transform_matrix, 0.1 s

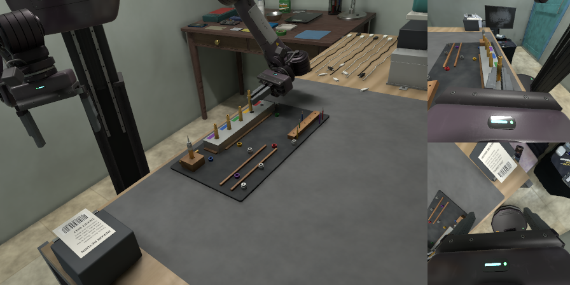R 460 -52 221, 16 7 -99, -16 -98 -10, 110. L 247 449 71, 26 -93 -27, -97 -26 -2, 9. Base. Camera 1133 91 539, -82 20 -54, 31 94 -13
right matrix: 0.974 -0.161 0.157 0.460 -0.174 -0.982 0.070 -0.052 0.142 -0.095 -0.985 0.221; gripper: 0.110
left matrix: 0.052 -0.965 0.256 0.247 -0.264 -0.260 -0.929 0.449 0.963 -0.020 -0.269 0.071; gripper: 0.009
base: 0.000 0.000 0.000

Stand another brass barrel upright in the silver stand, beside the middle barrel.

right matrix: 0.974 -0.162 0.156 0.460 -0.174 -0.982 0.070 -0.052 0.142 -0.096 -0.985 0.221
left matrix: 0.028 -0.990 0.138 0.252 -0.270 -0.141 -0.952 0.450 0.962 -0.011 -0.271 0.073; gripper: 0.000
